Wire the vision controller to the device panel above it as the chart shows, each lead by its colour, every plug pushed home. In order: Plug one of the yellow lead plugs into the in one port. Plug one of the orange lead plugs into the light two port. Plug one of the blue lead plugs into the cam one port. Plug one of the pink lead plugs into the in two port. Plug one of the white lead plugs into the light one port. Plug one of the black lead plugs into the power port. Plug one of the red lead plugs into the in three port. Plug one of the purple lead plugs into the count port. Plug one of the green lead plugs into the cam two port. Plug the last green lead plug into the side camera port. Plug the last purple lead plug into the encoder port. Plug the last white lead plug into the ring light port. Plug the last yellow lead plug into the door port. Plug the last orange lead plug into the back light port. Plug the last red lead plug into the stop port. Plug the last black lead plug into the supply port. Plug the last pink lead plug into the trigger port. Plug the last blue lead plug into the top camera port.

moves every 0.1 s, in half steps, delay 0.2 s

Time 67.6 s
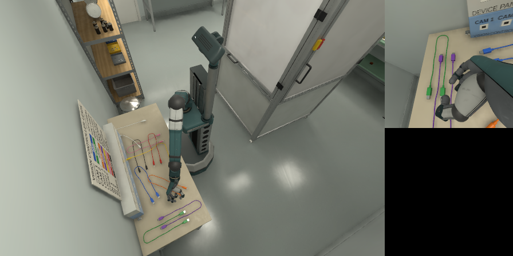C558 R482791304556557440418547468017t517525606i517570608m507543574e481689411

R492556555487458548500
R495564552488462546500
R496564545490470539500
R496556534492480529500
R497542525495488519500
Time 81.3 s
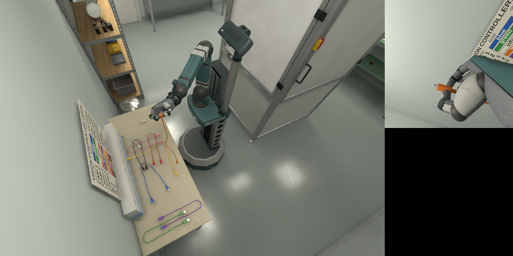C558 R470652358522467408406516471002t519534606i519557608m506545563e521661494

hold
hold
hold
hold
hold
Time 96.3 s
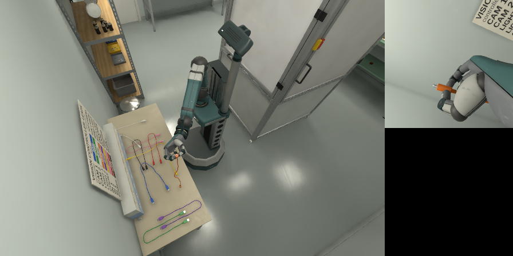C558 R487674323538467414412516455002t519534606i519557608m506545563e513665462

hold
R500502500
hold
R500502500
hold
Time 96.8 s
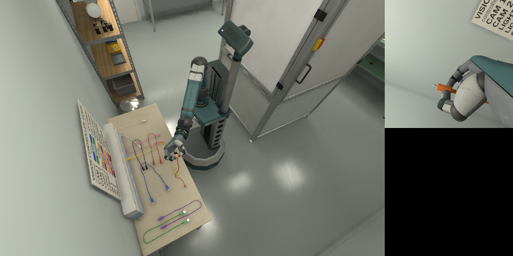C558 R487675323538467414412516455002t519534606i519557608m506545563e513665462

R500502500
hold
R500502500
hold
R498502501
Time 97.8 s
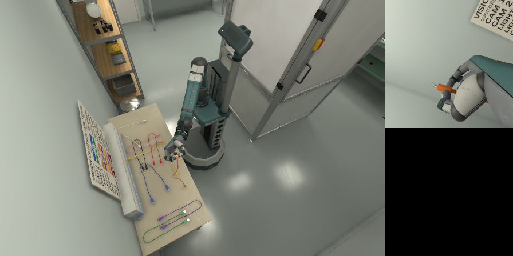C558 R487676323538467414412516455002t519534606i519557608m506545563e513665462

R484530530507504497500
R479542539511504496500
R474552549514506492500i501495498
R469558558516508491500
R469560562518508491500t500506497i501494497
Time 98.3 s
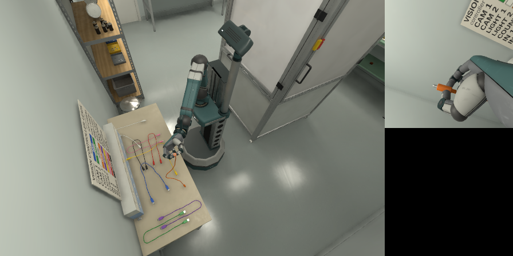C558 R483685330534472410411522459002t519534606i519557608m506545563e513663468

R469562564520510490500t500507497i501493496
R471560563522510489500t500508497i501492496
R471556563523510489500t500509496i501492496
R474552564526510485500t501510495i502491495
R476548563528510484500
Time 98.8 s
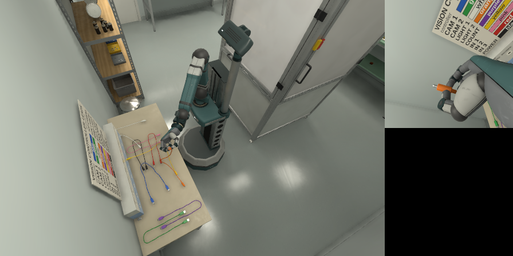C558 R474702346524486404411537472002t519534607i519556607m506545563e515661479

R478546563528510484500
R478544563529512482500i500491495
R478544563529512482500
R477544561528512483500
R473548552521512483500
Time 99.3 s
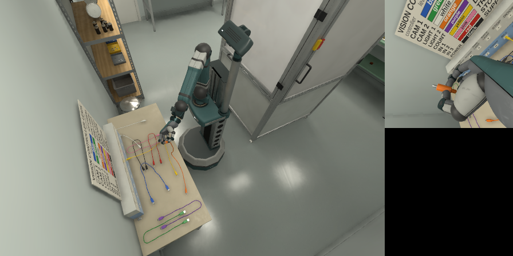C558 R468715363515507401417555492002t519534607i519556607m506545563e520661491

R470556542515514483500
R466564529509514486500
R462570517504514488500t501509496i501493497
R457578506494514491500t501505497i501496498
R455584496489514494500t501504498i501497499
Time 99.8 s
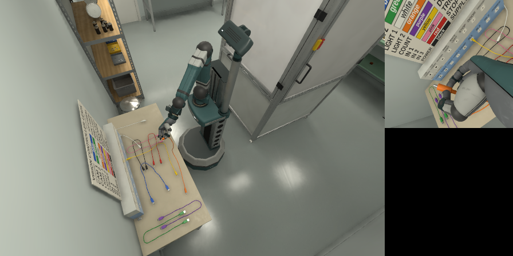C558 R460731375505520402426566510002t519534607i519556607m506545563e519661489

R452588489485514495500t501505497i501496498
R451588485483514496500t500506497
R453588484484514493500t500507496i501494497
R452584482487514490500t500508496i501493497
R453580480495514487500t501509495i501492496
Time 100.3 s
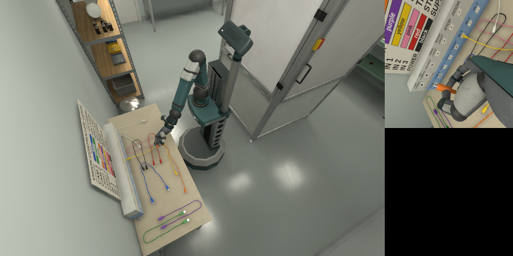C558 R448754372493509401431572512002t519534607i519557608m506545563e504665467

R452576478500512483500t501510495
R452572476504514479500
R453568474509514475500
R455566473513514473500
R457560474516512474500
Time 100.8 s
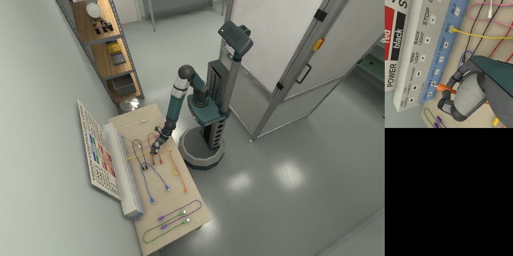C558 R435774365482509402445582518002t519534606i519556607m506545563e491675450

R473536485511508485500
hold
Rt500508496
R499500503t500505497i501496498
Rt500504498i500497499
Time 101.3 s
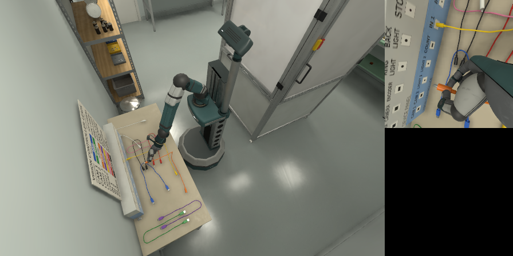C558 R428785361477520405459587528002t519534606i519556607m506545563e487680445

R500500500
R497504497501502497500
R480528487507508486500i501496498
R464552475513512478500
R456560470515512477500
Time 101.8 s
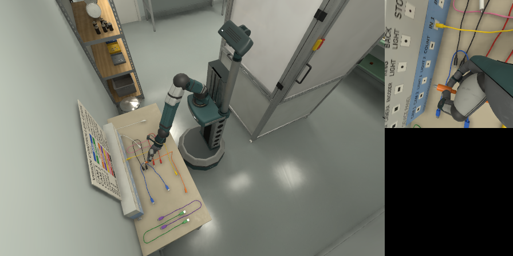C558 R428786360477522405461587530002t519534606i518557608m506545563e485682443

R457556472513512480500t501505497i501495497
R458550476513510484500t501507497i501494497
R461546479510508487500t500508496
R465538482508506493500t500509496i501493496
R466532485505504496500t500507497i501494497
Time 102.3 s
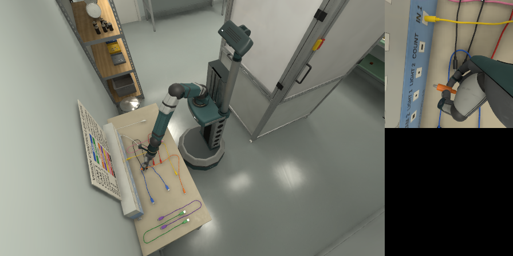C558 R416802353472538412481588544002t519534606i519557607m506545563e477696434

R471524488t500504498i500496499
R477518490
R482514492i501496498
R486510497
R493504499500500500500
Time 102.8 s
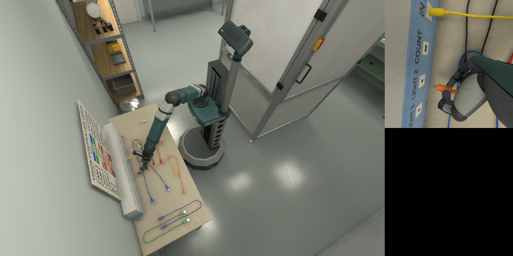C558 R409809349471542414485587547002t518534606i518557608m506545563e472704431

R498502501
hold
hold
R488500496504496500500t501505497i501495497
R477500492507490501500t501509496i501492496
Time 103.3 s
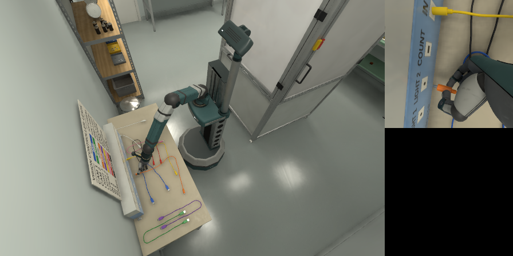C558 R407810349471542414485587547002t518534606i519557608m506545563e472705431

R483500494507492501500t501509495
Rt501510495i502491496
hold
hold
hold
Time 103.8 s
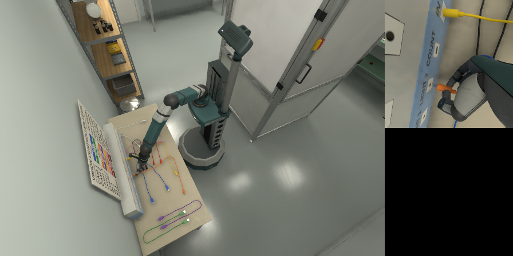C558 R405810348475545415482584550002t519534606i520556608m506545563e470708430

hold
hold
R495500498504498499500
R490500496507496497500
R487500494506496498500
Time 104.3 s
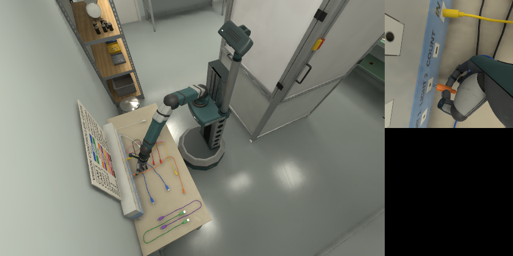C558 R404810347475546415482584551002t519534607i520556608m506545563e470708430

R489498494
R492498497
Rt502512494i500489494
R493498499t503514492i501487492
R496500500500500500500t503516491i503486491
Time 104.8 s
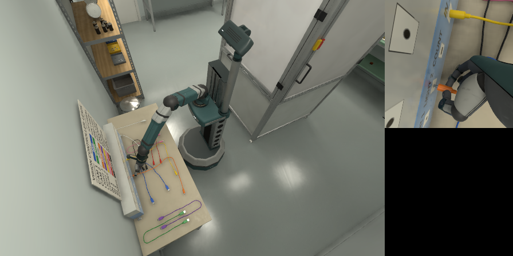C558 R402810346477549416481583553002t518534606i519556608m506545563e469710430

Rt503518490i504484490
R497500499t503521487i504482487
R495500498
R490498496
R485498495
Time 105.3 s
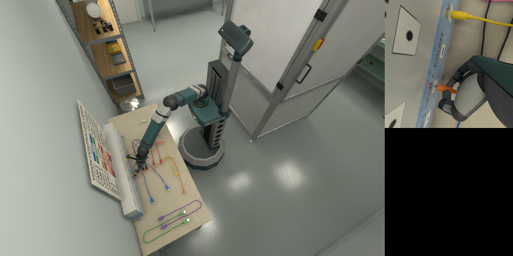C558 R402810346477549416481583553001t518535606i519556608m506545563e469710430

R484498493
R486500493
hold
hold
hold
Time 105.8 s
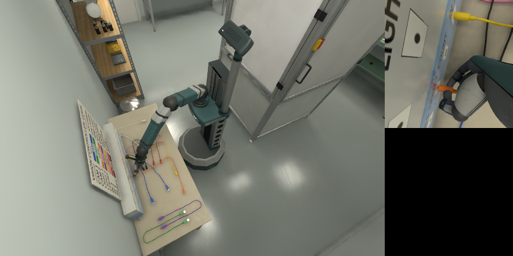C558 R400810346477549416481583553001t517535606i519557608m506545563e468712429

R492500497
R491500495
hold
Rt505520488
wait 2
R496500500
R501500502
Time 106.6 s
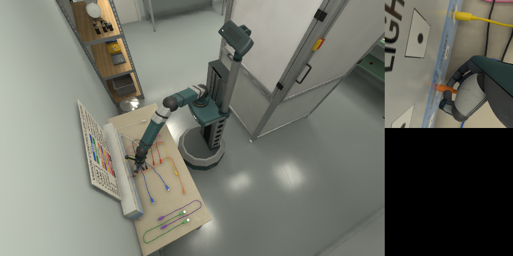C558 R400810346477549416481582553001t517535606i519557608m506545563e468712429

R501500502
R501500502
R501500502
hold
R501500502t504516491i503485490
Rt501506497i501495497
Rt500499500i500501500
R501498502498500501500t500497500i500503500
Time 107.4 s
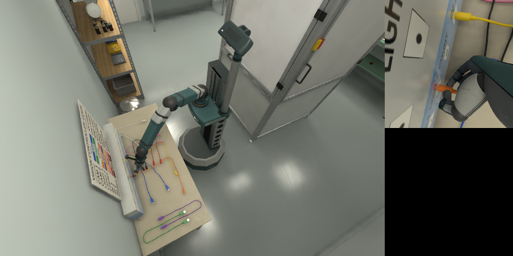C558 R400810346477549416481583553001t517535606i519556608m506545563e468712429

R501496504t500495500i500505500
R505486513t499488500i498513499m500499505
R509476522500502500500t499492500i498511499m500499506
R509474527t500496500i499506500m500500506
R508478525m500500506
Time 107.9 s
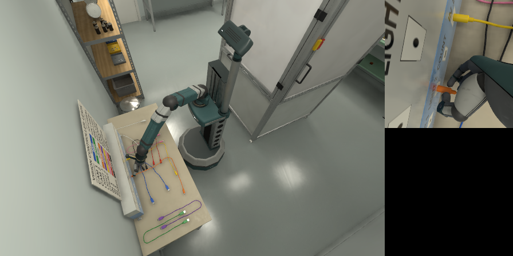C558 R401808348476548416481583553015t517525607i518566608m506544566e469707431

R505486513t500501500m500499505
Rm500499504
R500500500
hold
R503498501
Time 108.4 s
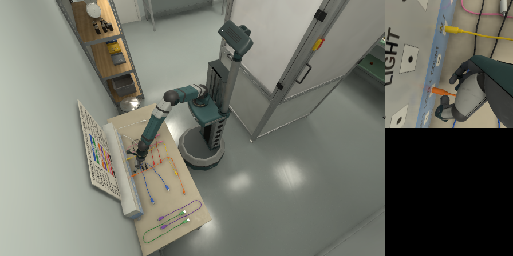C558 R402805352476548416481583553017t517524607i517570608m506543574e470703433

R519490503
R540478508500496500500
R565466511500492500500
R585460513500490500500
R598460515500488500500
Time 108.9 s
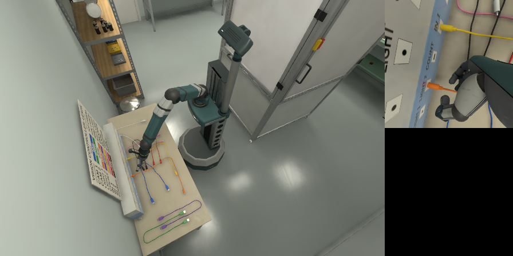C558 R411800353478548415480583552017t517524607i517570608m506543574e475696435

R609462515502486499500
R614468517502486499500
R616472516500484500500
R616476516500482500500
R618482515502482499500
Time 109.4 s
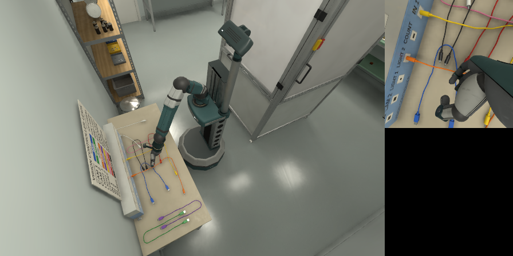C558 R439791358488548413473583549017t517524607i517569608m506543574e490681443

R614488515502482499500
R607496513502482499500
R585500509500486500500
R563502507500490500500
R536502503500494500500
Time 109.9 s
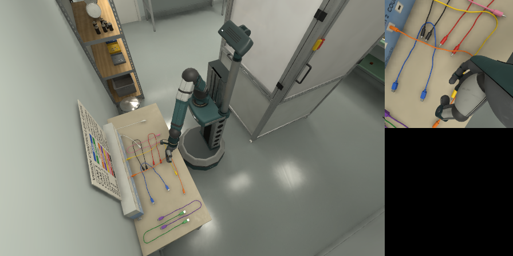C558 R466788363502548412466583545017t517524607i517569608m506543574e501673449

hold
R506500498
hold
hold
R500500500
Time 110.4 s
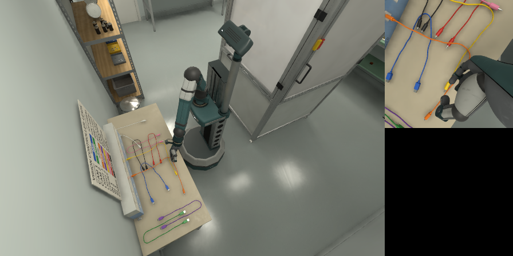C558 R471788363504548412465583544017t517524607i517569608m506543574e503672449

R498500501 B500500499
B500500494
B500500485
B500500476
R498500501 B500500468
B500500461
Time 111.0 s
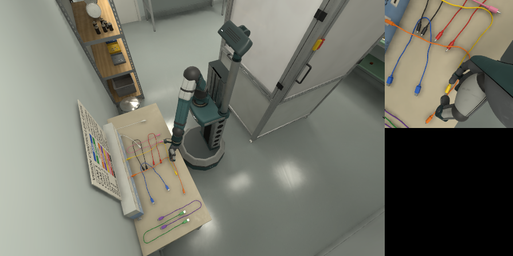C558 R466788366501548412467583545017t517524607i517569608m506543574e501672450

B500500454
B500500448
R498500501 B500500441
B500500435
R499500503 B500500431
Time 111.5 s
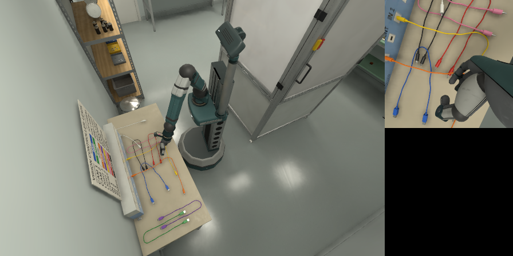C558 R443788380485548414475583550017t517524607i517569608m506543574e494672457

B500500427
B500500423
B500500419
B500500417
B500500416
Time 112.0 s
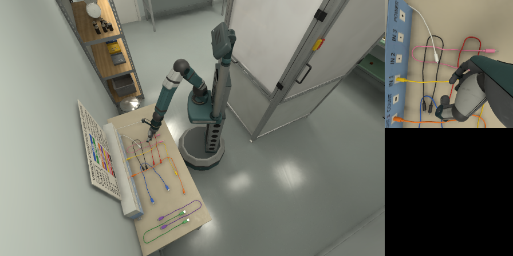C558 R415788409462548421490583555017t517524607i517569608m506543574e485672469

B500500416
B500500416
B500500417
B500500418
B500500421
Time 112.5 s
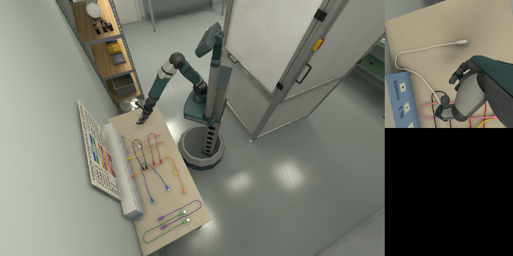C558 R394788449439548437508583555017t517524607i517569608m506543574e479672485

B500500425
B500500429
B500500433
B500500438
R500500500 B500500444
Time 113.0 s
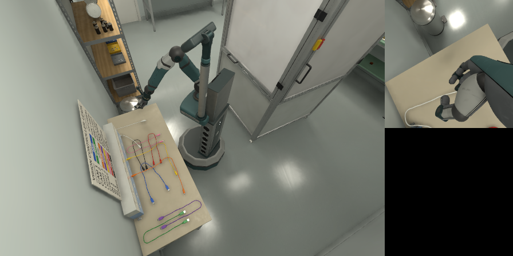C558 R387788489424548456523583551017t517524607i517569608m506543574e478672500

B500500450
B500500458
R500500500 B500500465
B500500473
B500500480
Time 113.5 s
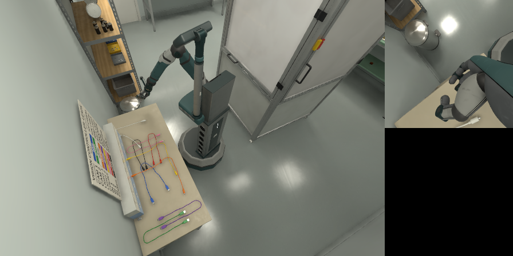C558 R388789515418548470531583546017t517524607i517569608m506543574e480672510

B500500488
R501500497 B502500496
B509500500
B520500501
B533500500
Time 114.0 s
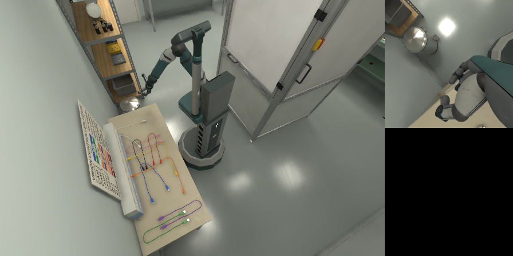C558 R388788521416548473533583545017t517524607i517569608m506543574e479672513

B545500500
B554500500
B560500501
R498500501 B563500500
B564500500
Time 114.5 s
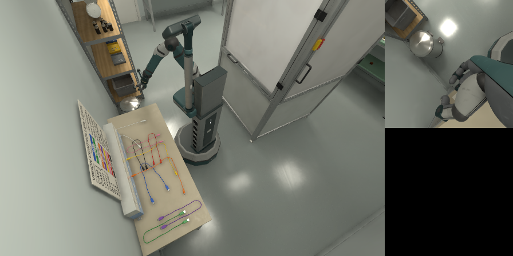C558 R373789540416548473533583545017t517524607i517569608m506543574e464672532

B560500500
B554500500
B547500500
B536500500
B524500500
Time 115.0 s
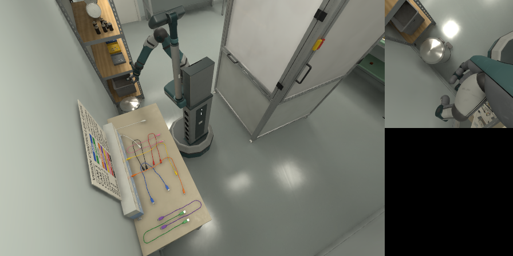C558 R353789564417548473533583545017t517524607i517569608m506543574e444672555

B511500500
hold
hold
hold
hold
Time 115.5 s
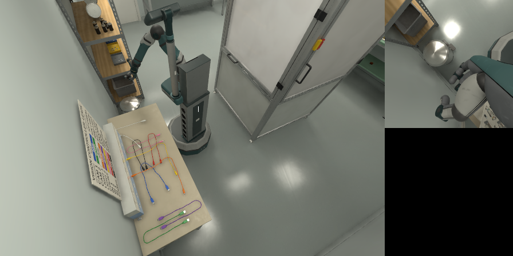C558 R349788569416548473533583545017t517524607i517569608m506543574e440672560

hold
hold
R511500478500494494500
R522500457500488485500
R533498431501480476500
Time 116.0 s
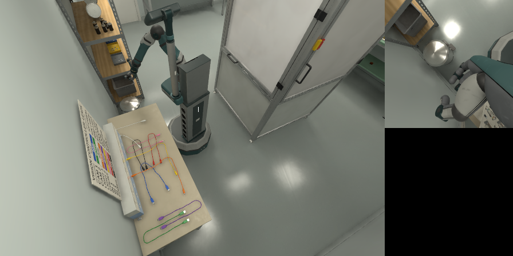C558 R350789567418549472534582545017t517524607i517569608m506543574e441672560

R542498410502474467500
R545502398502468461500
R546506393503466458500
R544512394506464455500
R543516397507464452500
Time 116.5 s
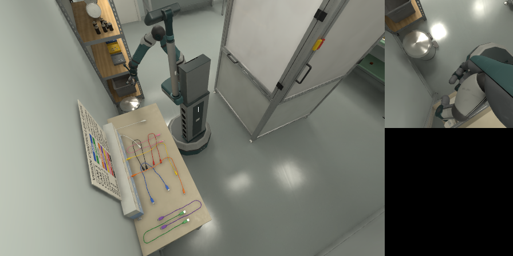C558 R362790544445571456545569556017t517524607i517569608m506543574e443671553

R541520398508462449500
R540522400510462449500
R541522402510462451500
R539524405510462451500
R539526403513460452500
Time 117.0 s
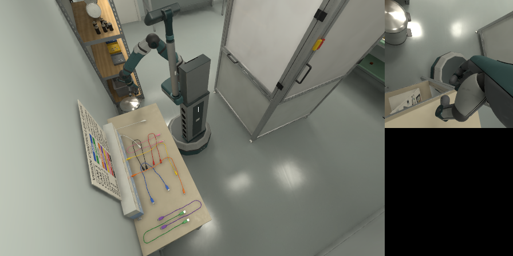C558 R376796516497588453548542577017t517524607i517569608m506543574e432680539

R539530403513462452500
R541534402515462455500
R542540399514464460500
R542544401514466464500
R541544408513470469500
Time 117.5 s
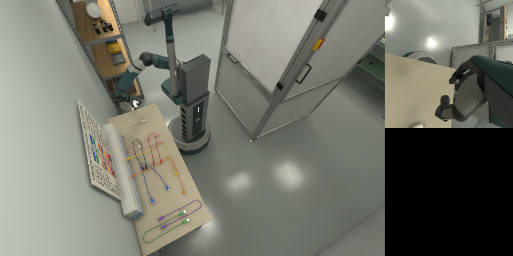C558 R389804490547584473529513595017t517524607i517569608m506543574e421703515

R533536426510476477500
R522528448507482484500
R511516474503492490500
hold
R497500503
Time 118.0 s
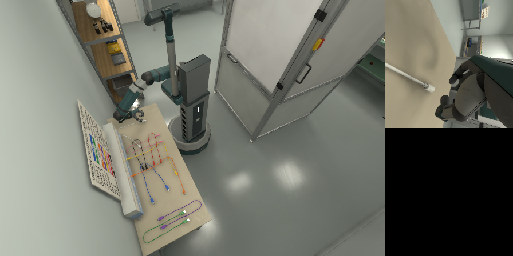C558 R398811472566574493511500599017t517524607i517569608m506543574e421727500

hold
R498502501500500500500t501502500i500499500
R498512501504502499500t500503499i500496499m500500499
R500522500506504500500t501502500i500498500m500501500
R499528498506504500500t500503499i500496499m500500499
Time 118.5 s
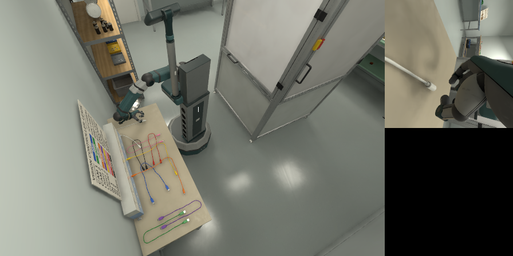C558 R398812473567574493512499599015t517526606i517568608m506543574e421728500

R500528500506502500500t500499500i500499500m500500501
R498526501t500502499i500497499m500500499
R498522501t500500501i500501500m500500501
R501518502
R500512500
